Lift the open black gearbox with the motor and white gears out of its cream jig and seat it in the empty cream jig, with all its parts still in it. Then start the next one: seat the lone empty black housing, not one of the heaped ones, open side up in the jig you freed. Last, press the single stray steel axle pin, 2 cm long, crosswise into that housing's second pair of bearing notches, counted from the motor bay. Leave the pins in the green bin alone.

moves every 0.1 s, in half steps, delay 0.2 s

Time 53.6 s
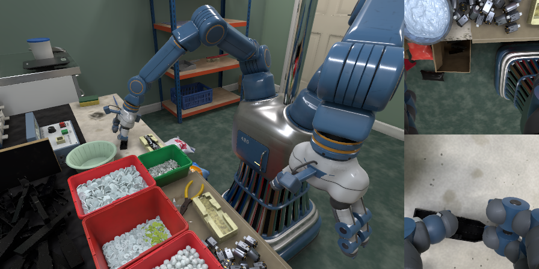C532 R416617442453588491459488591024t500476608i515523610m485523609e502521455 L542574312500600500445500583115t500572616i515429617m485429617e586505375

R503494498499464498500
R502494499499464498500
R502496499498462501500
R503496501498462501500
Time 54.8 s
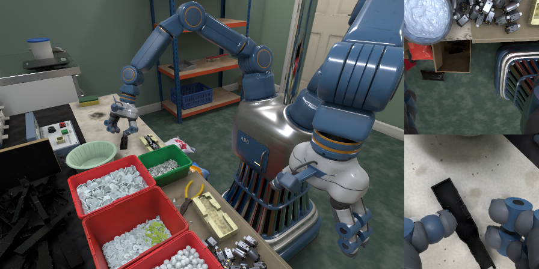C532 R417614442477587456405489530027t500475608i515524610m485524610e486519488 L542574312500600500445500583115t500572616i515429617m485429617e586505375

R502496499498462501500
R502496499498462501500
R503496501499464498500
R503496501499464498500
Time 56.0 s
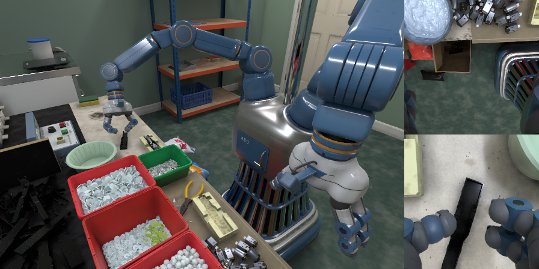C532 R418612442515586451412489454027t500475608i515524610m485524610e477535492 L542574312500600500445500583115t500572616i515429617m485429617e586505375

R500498500500500500500
hold
hold
R503512501
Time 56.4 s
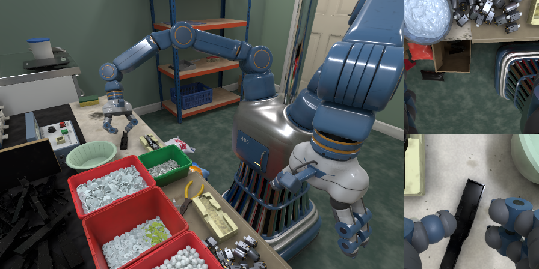C532 R418612442516586451413489452027t500475608i515524610m485524610e477535492 L542574312500600500445500583115t500572616i515429617m485429617e586505375

R506526501500502500500
R505534504
R504534502
R501528502
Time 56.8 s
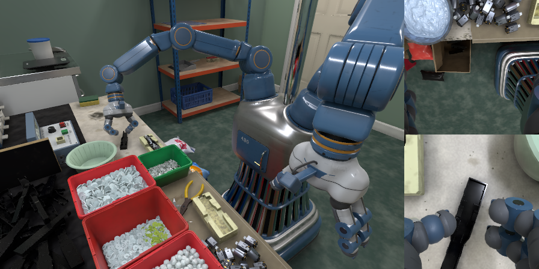C532 R419615442516586451413489453027t500475608i515524610m485524610e477536492 L542574312500600500445500583115t500572616i515429617m485429617e586505375

R501520502
R501510502
hold
hold
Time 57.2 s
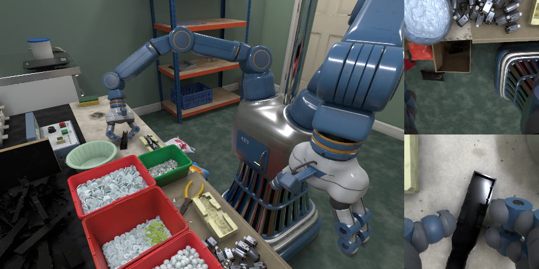C532 R419621442516586451412489453027t500475608i515524610m485524610e476540492 L542574312500600500445500583115t500572616i515429617m485429617e586505375

hold
R500500500
Rt500505500i500494500m500495500
hold
Rt500505500m500495500
Rt500505500i500494500m500494500
Rt500505500i500494500m500494500
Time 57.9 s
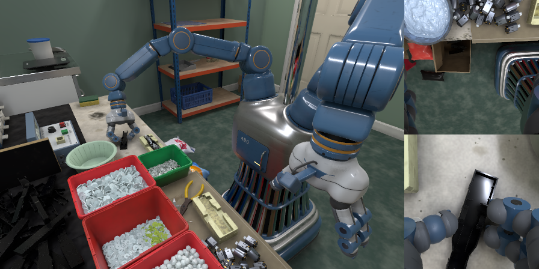C532 R419622442516586451412489453022t500477608i515521610m485522610e476540492 L542574312500600500445500583115t500572616i515429617m485429617e586505375

Rt500501499i500499499m500498499
Rt500502498i500499498m500497497
Rt500504496i500498497m500496496
hold
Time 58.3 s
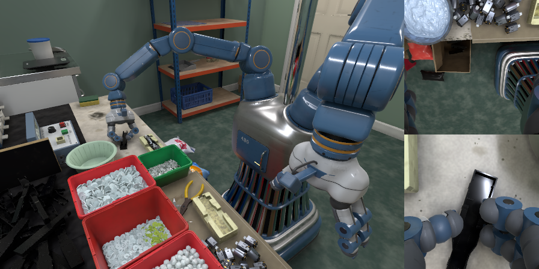C532 R419621442516586451412489453014t500481608i515516610m485519611e476540492 L542574312500600500445500583115t500572616i515429617m485429617e586505375

Rt500505497i500497498m500494496
hold
hold
R500492500i500499500
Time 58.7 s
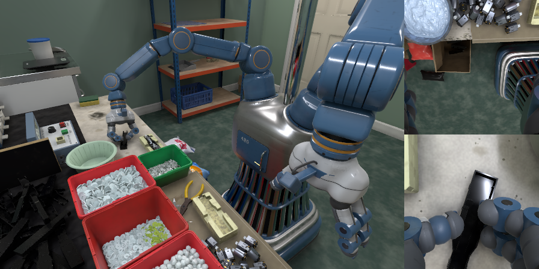C532 R419622442516586451412489453013t500481607i515514607m484520610e476540492 L542574312500600500445500583115t500572616i515429617m485429617e586505375

R501482502
R501472502e507480496
R500468500t500503499i500501501m501495497
R500472500t500501500i500502501m501496498
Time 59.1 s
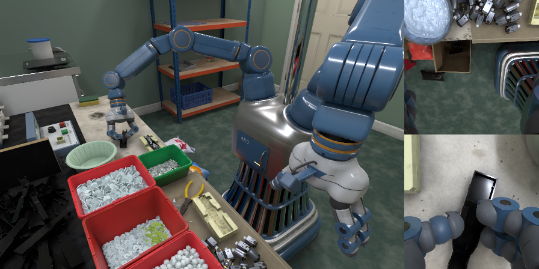C532 R419619442516586451412489453012t500482607i515513607m484520610e476539492 L542574312500600500445500583115t500572616i515429617m485429617e586505375

R500482500
R502490499t500502499i500501501
hold
hold
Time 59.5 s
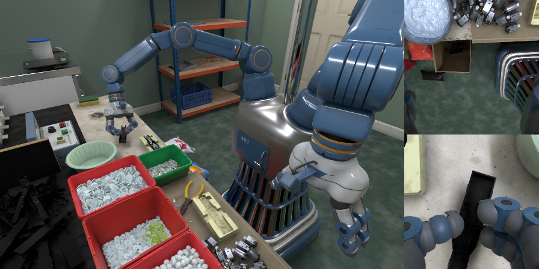C532 R419614442516586451412489453013t500481608i515515608m485519610e477535491 L542574312500600500445500583115t500572616i515429617m485429617e586505374

hold
R502488499
R503474498
R507456493
R513448487
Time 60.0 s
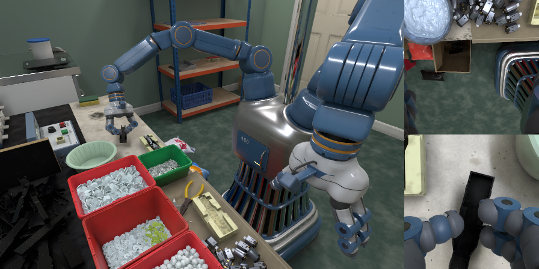C532 R419613442516586451412489453013t500481608i515515608m485519610e477534491 L542574312500600500445500583115t500572616i515429617m485429617e586505375

R528452470500498500500
R544464453502496499500
R556480438501496497500
R563492431501496497500
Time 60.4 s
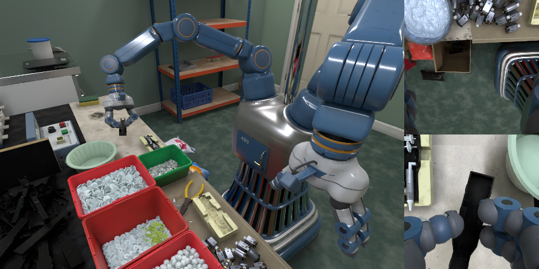C532 R423604438516586451413489453013t500481608i515515608m485519610e481527491 L542574312500600500445500583115t500572616i515429617m485429617e586505375

R566498429501494497500
R566498429501494497500
R565500428501494497500
R565500428501494497500
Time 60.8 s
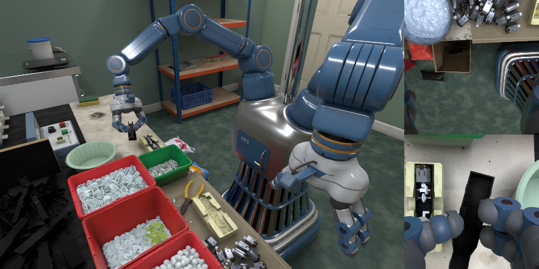C532 R436601424519586452414491449013t500481608i515515608m485519610e486521485 L542574312500600500445500583115t500572616i515429617m485429617e586505374

R566500429501494497500
R566498429502496499500
R565498428502496499500
R565498428501494497500
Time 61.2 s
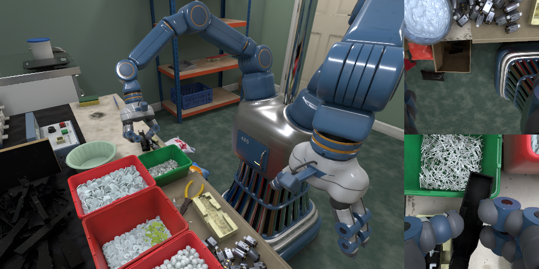C532 R450601408523586454416493446013t500481608i515515608m485519610e490518477 L542574312500600500445500583115t500572616i515429617m485429617e586505375

R566500429501494497500
R566498429501494497500e528504451
R565498428501494497500
R565498428501496497500
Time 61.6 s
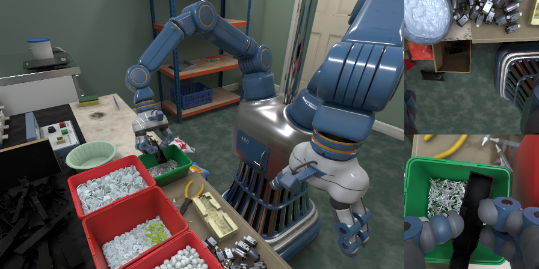C532 R464601392526586455418495442013t500481608i515515608m485519610e495518468 L542574312500600500445500583115t500572616i515429617m485429617e586505375

R565500430501496497500
R565500430501494497500
R565500428
R565498428500494500500
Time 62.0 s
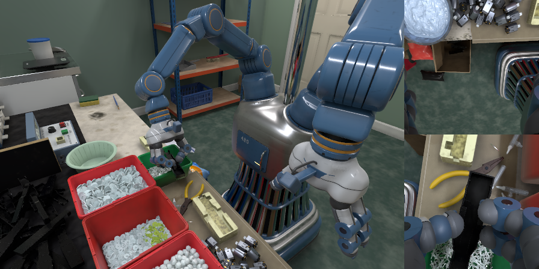C532 R478601376530585457421497439013t500481608i515515608m485519610e501520457 L542574312500600500445500583115t500572616i515429617m485429617e586505375

R566498429499494498500
R565500430501494497500
R560506434501496497500
R555514441501496497500
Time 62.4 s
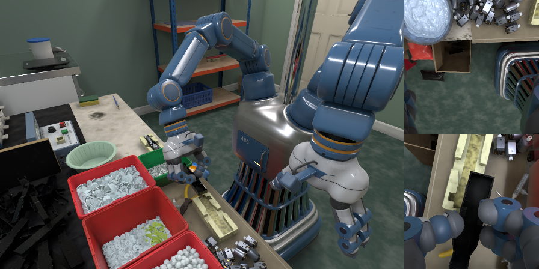C532 R493601360533585459423498436013t500481608i515515608m485519610e508526446 L542574312500600500445500583115t500572616i515429617m485429617e586505375

R540528458
R523540476
R511536488
R506524494
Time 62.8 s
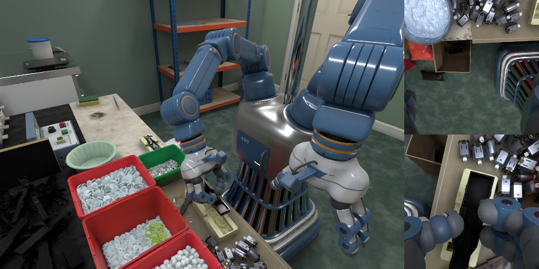C532 R504605348535585461425501433013t500481608i515515608m485519610e514536437 L542574312500600500445500583115t500572616i515429617m485429617e586505375

R502512496
hold
hold
hold
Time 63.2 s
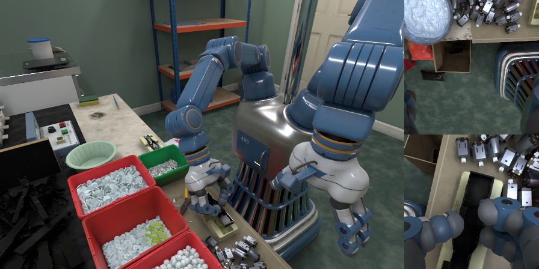C532 R506610346535585461425500434013t500481608i515515608m485519610e515540435 L542574312500600500445500583115t500572616i515429617m485429617e586505375

R500510500
R498520497502500499500
R498522497t500503498m500497499
R499518498
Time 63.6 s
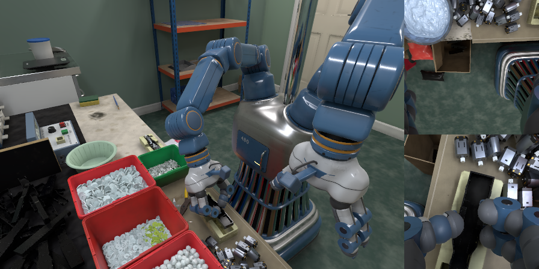C532 R506612346535585461425501434013t500481608i515515608m485519610e515541435 L542574312500600500445500583115t500572616i515429617m485429617e586505375

R500516500
R500514500
hold
R501502502
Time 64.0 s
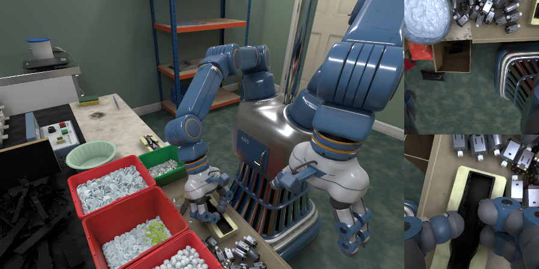C532 R505616345536585461425501434013t500482608i515515608m484519610e515545434 L542574312500600500445500583115t500572616i515429617m485429617e586505375

hold
hold
hold
R505500504
R510500505
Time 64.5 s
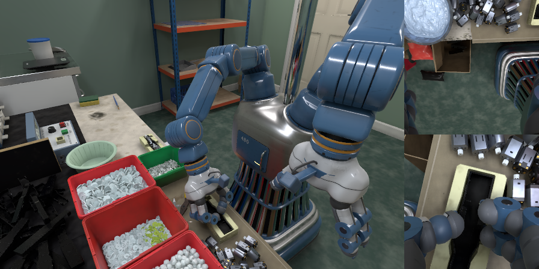C532 R505617345536585461425501434013t500482608i515515608m485519610e515546434 L542574312500600500445500583115t500572616i515429617m485429617e586505375

R515500505t500503498
R516500506
R516500506
R516500506
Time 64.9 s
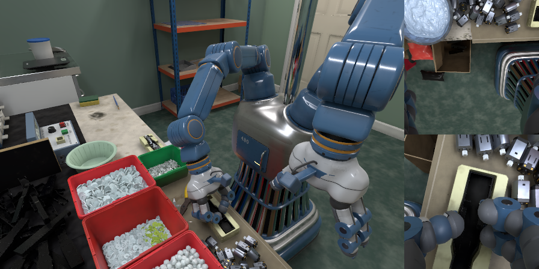C532 R507617346536585461425501434013t500482608i515515608m485519610e515543434 L542574312500600500445500583115t500572616i515429617m485429617e586505375

R514500508
R513500506
hold
R503500501
